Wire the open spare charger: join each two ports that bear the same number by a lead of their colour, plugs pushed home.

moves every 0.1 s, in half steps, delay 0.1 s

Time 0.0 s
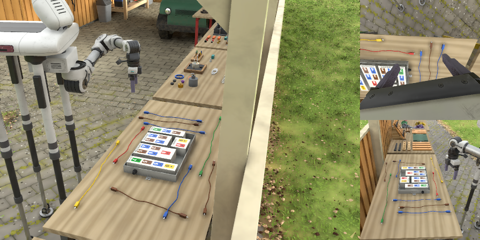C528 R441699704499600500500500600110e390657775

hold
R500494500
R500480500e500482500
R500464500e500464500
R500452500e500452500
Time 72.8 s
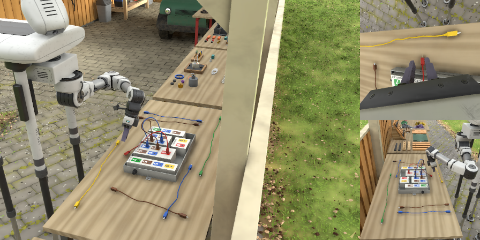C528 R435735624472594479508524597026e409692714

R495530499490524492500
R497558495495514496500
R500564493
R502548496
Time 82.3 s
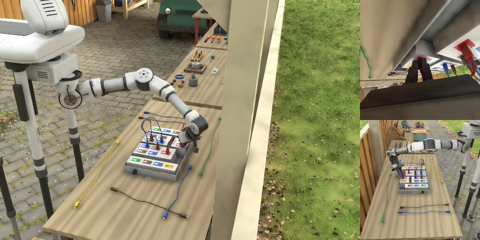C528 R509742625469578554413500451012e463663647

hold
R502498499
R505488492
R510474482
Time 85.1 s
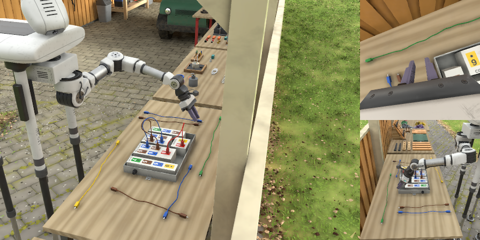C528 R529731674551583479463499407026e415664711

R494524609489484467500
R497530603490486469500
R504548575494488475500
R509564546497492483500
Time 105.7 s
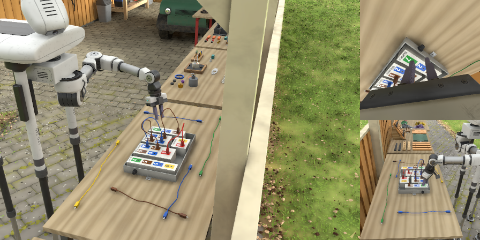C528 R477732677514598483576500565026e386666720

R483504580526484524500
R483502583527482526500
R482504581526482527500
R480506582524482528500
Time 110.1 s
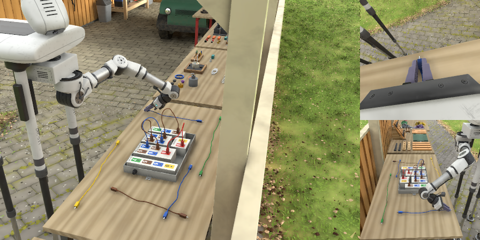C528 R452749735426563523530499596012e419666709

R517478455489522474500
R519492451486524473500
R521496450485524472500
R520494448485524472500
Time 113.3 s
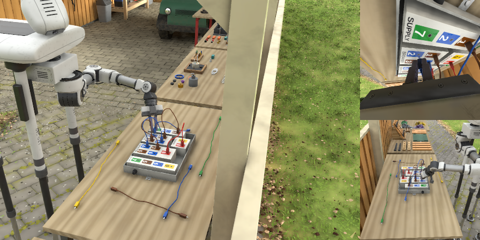C528 R472736648515579441597500525012e382686721

hold
R500504500
R499512498
R499518498
R499518498
R502516499
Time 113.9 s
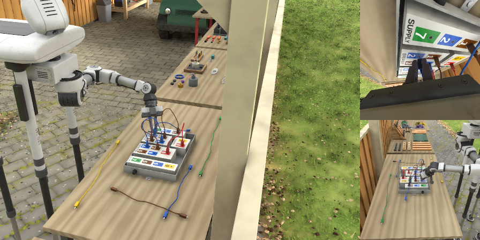C528 R472738648515579441597500525012e382687721

R502516499500500500500
R502516499
R502518499
R502520499
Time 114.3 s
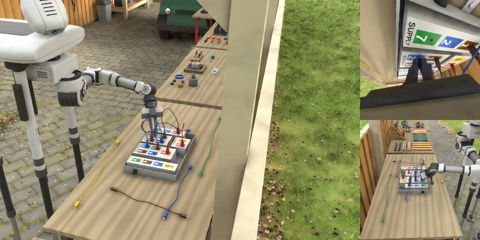C528 R472739648515578440597500525012e382688721

R502518499
R502518499
R502520499
hold
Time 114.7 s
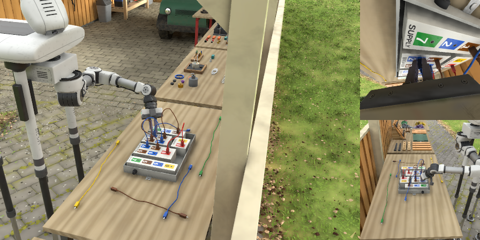C528 R472740648516578440597500525012e382688721

hold
R502502499503500501500
R501502497503500501514
hold
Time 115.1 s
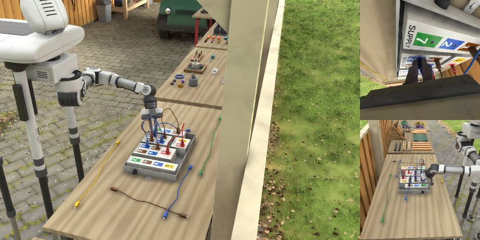C528 R472740648516578439597500525012e382689721

R501502497503500501500
hold
hold
hold
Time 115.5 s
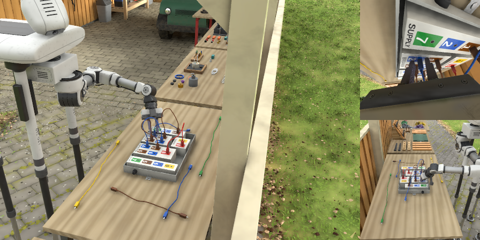C528 R472740648515579440597500525026e383688721

R499498503
R498488508
R497476518
R500460535505502501500
R506454548511506503500
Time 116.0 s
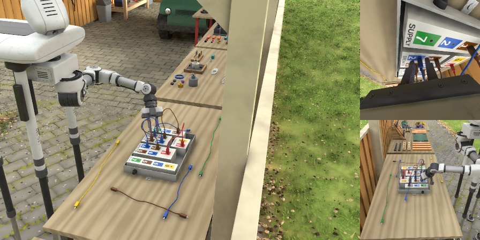C528 R472738649515579440597500525026e381687721

R522468548521514504500
R535490537526518505500
R542504531532520506500
R544506530534520505500
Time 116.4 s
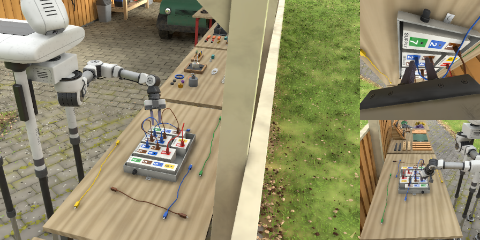C528 R476732658509586450599500517026e387677721

R545504531534520503500
R547504530533520501500
R547504530532520499500
R547502530534520498500
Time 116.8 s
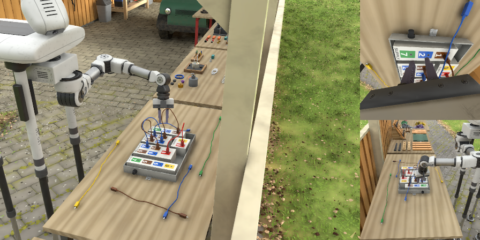C528 R484733665501595470600500503026e402668717

R548502529534520498500
R550500528533520496500
R550500528533520496500
R551498530534520494500
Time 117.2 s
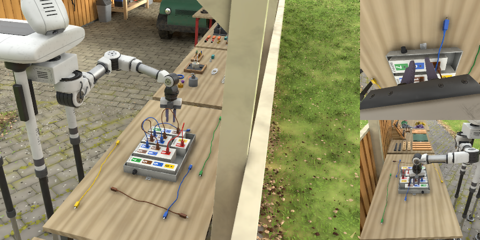C528 R494734671499600493599500488026e414662711

R553498529533520492500e543484471
R554496528533520492500e540490473
R556494527531520490500e537486473
R556494527531520490500
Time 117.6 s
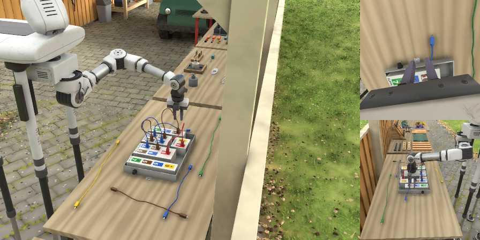C528 R505734677504599515597500475026e423658705

R557504528530520488500
R556516527528518488500
R541540522520512490500
R523560514513506494500
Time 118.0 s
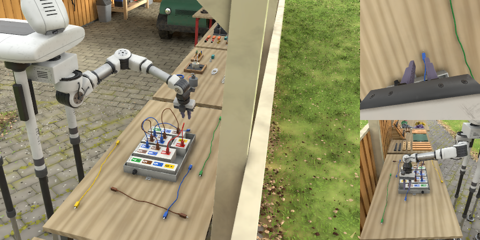C528 R516734682514593534592500461026e430656700

R510560508
R503544505502502499500
R501522502
hold
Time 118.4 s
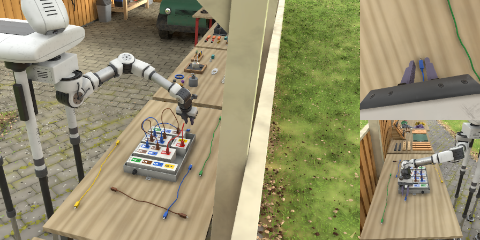C528 R519745684517591539591500459026e433662699

hold
R500500500
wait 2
R499508498
R498516497500502500500
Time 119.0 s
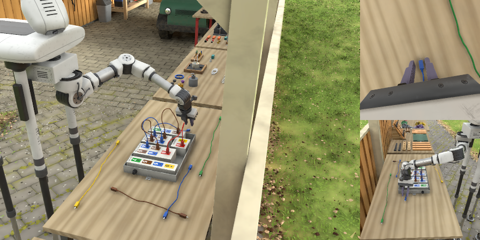C528 R519746684518591538591500458026e433662699

R497528495502504499500
R497534495502506499500
R497532495
R498524497500504500500
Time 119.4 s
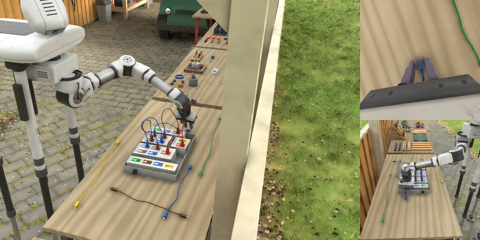C528 R519752683519590539590500456026e433665699

R499512498
hold
hold
R500500500502500499474
hold
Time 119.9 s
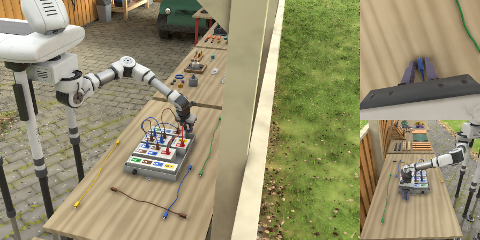C528 R518754683520590538589500455026e434666699

hold
hold
hold
hold
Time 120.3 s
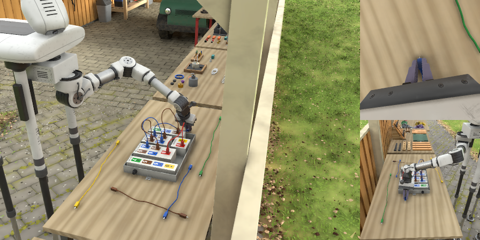C528 R518754683520590539589500455012e434666699

R500492500
R500476500498500501500
R493454497493500504500
R482436494485500509500
R474442492475502513500
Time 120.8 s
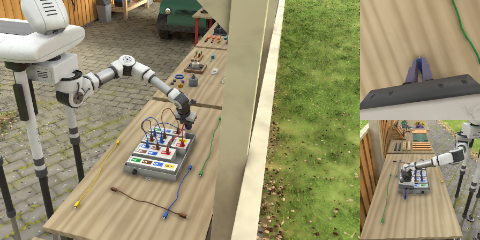C528 R518750683519591537589500455012e432664700

R467462492468502517500
R463482490465502519500
R462488488463502520500
R462488488463502520500
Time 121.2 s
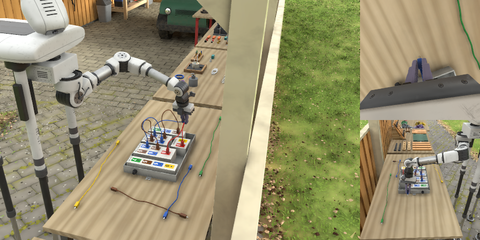C528 R512741681510598518589500454012e426661704

R460488489463502520500
R460486489463502520500
R463484492463502520500
R463482492463502520500
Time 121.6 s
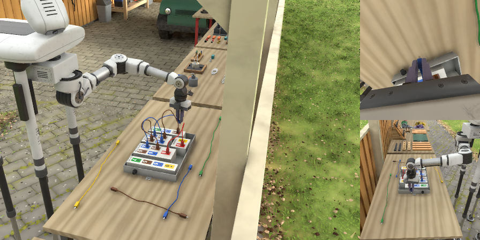C528 R504738679496600493588500453012e421666708

R462480491463502520500
R465482484464502522500
R467480476464502522500
R472482461464502522500
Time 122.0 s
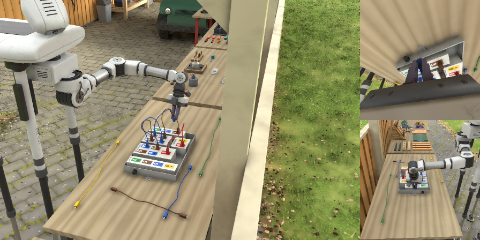C528 R497734676483593468587500451012e419671710

R476482449465502519500
R481492439466504521500
R485504437469504519500
R489518448476502515500
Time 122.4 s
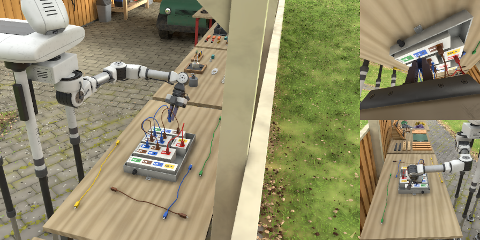C528 R492731667470579447587500450012e421678709

R495530473488500507500
R498528492
R500516500
R500504500500500500500
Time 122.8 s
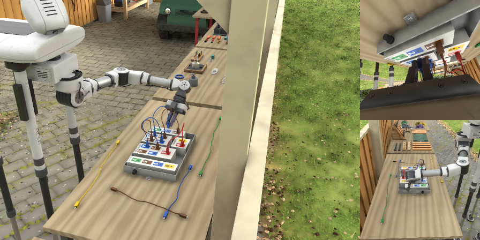C528 R490735660464571439586500449012e423684707

hold
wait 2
R501506502505500497500
R501516502512500493500
R503522501514500492500
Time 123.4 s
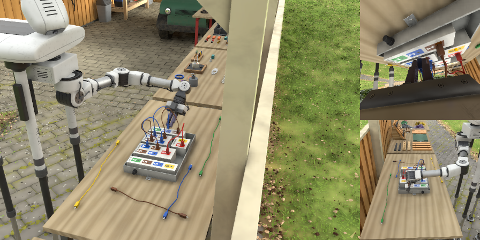C528 R491736660464572440586500449012e423684707

R502520499509500495500
R502518499
R500518500
R500520500
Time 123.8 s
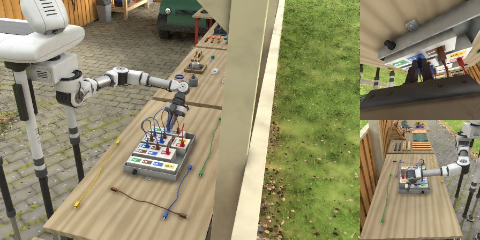C528 R491739660467576444586500449012e423683708

R502520499
R502522499
R502524499503500498500
hold
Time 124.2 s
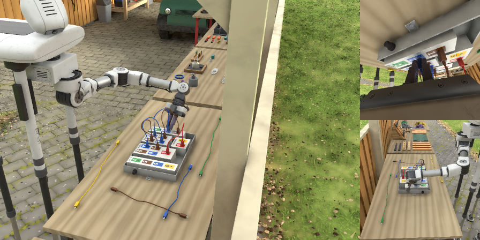C528 R491739660467576444586500449012e423684708

R500522500
R502520499
hold
hold
R502502499502500499500
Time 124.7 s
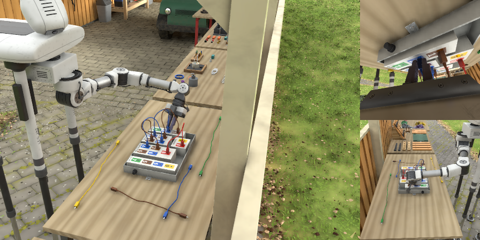C528 R491740660467576444586500449012e423685708

R500504500502500499514
hold
hold
hold
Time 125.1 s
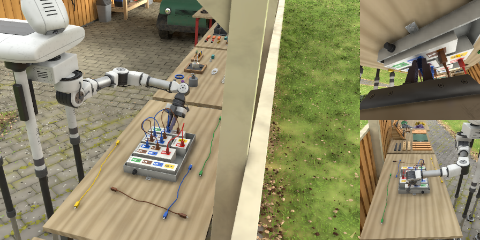C528 R491740660467576444586500449013e422684708

R502502499502500499500
hold
R501496502
R505488509
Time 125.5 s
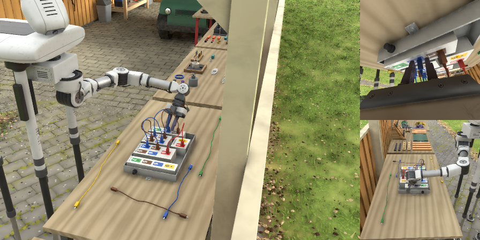C528 R491741660467577445586500449026e423684708

R514476519502498499500
R532464534505496497500
R551462549513494494500
R569484552523490491500
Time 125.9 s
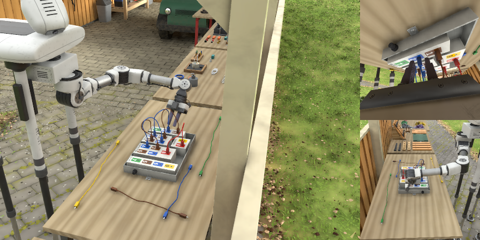C528 R495736665469578446587500450026e424681707

R578508544530486488500
R581522530534484486500
R580520517537486484500
R573516493538490486500
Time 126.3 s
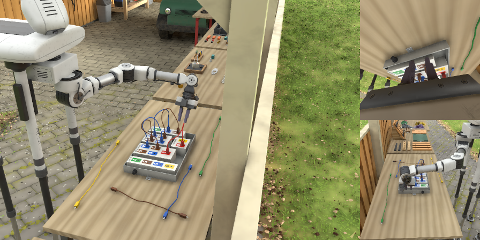C528 R511737674480590461591502459026e432676701

R566510467538494486500
R556504438538496486500
R549498419540500485500
R539494403538502486500
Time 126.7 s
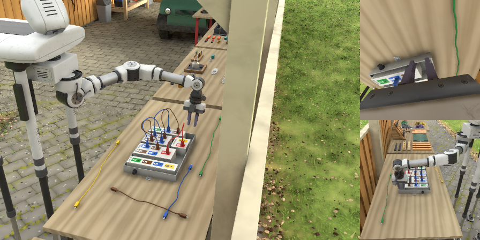C528 R523738666490598486593504463026e441670693

R532492394537504487500
R521492391537502487500
R511492391537502487500
R502494391537502487500
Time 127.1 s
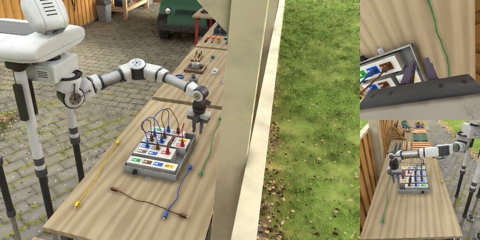C528 R529737645498599512593506463026e450662679

R494496391538502489500
R486496392538500489500
R478498391537500487500
R473498395538498486500
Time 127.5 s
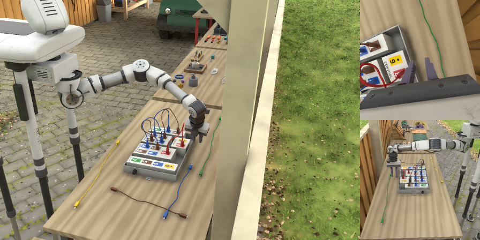C528 R527736623506593537593508464026e458657661

R469498395539498488500
R469500395538498489500
R470508401536500490500
R478534429528500492500
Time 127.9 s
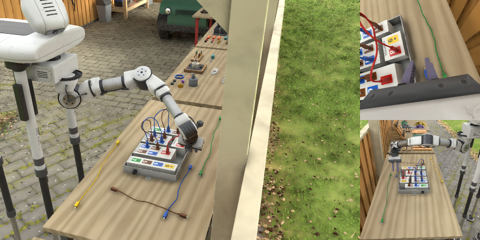C528 R522736603513578561594509467026e463657637

R485558460518500496500
R495560489
R501546502503500498500
R501524506
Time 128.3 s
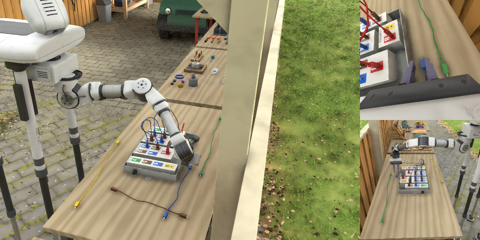C528 R519746595515570569594511468026e464665622

R499510503500500500500
hold
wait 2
R500512504
R502526508
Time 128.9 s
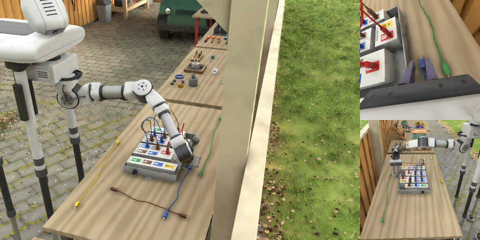C528 R519748596516570570594510468026e464667622

R503534510
R502532508498498501500
R500520504
hold
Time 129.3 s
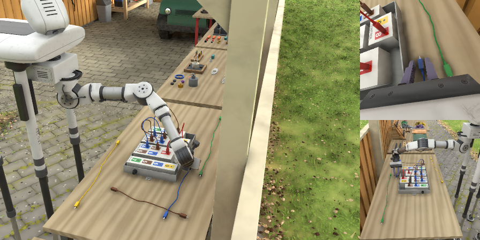C528 R520754597515570569594511469026e465670622

hold
R500500500500500500474
hold
hold
hold
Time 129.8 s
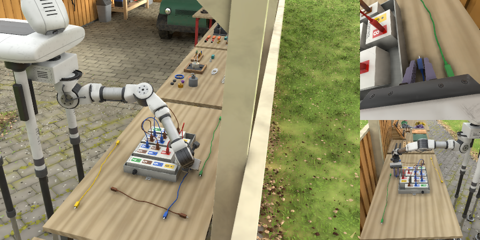C528 R520755598515571569595511469015e465671622

hold
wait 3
R502484499500500496500
R502468499497502490500
R506444499488506488500
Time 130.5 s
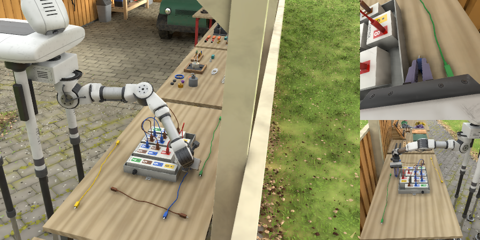C528 R520753597516571569595509469012e465670622

R508436498480512491500
R512448497474516499500
R511472495470520509500
R511486495469520514500
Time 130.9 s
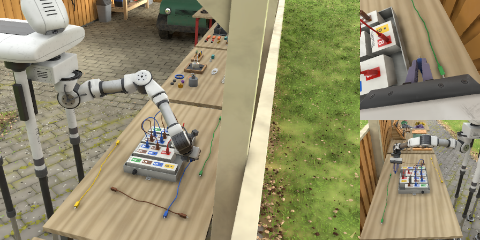C528 R521742597524579556592500460012e464660631

R510488497470522516500
R504488495472522515500
R499490494473522517500
R495490491472520519500
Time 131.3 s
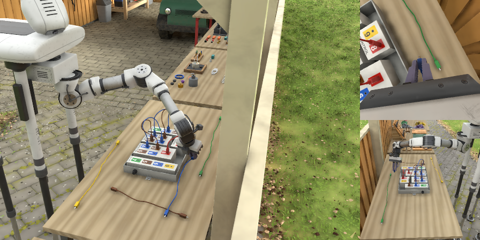C528 R523740596522591535585500447012e462657644

R490490492473520521500
R485488490473520521500
R478486487473522521500
R474486488474522523500
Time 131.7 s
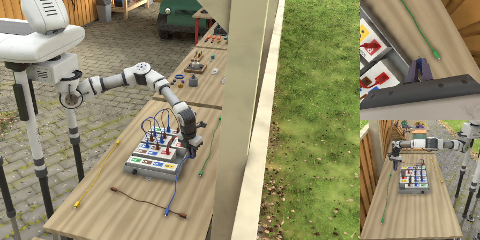C528 R520737594512598515576500435012e460658653

R468488486477520523500
R466488486478520525500
R461488486478520525500
R461488486478520525500
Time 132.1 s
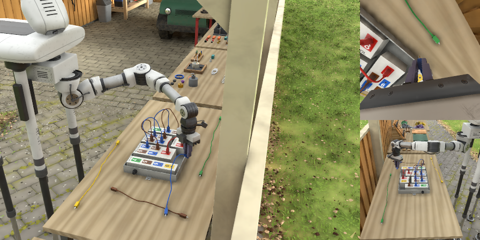C528 R514734591497600497566500425012e459661660

R459488487479520527500
R457490487480522529500
R455490488483522529500
R453492489483522529500
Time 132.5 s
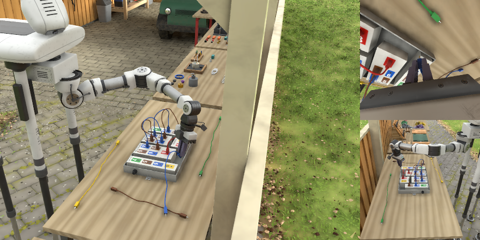C528 R506732588477596484554499416012e459667663

R452492490484522531500
R450494491485522530500
R449494489488522531500
R447494490488520531500
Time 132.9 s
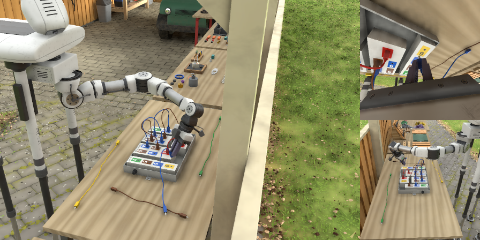C528 R496730586456587479541499409012e460673663

R448496492489520532500
R454508493490520530500
R461520493492518526500
R474532495
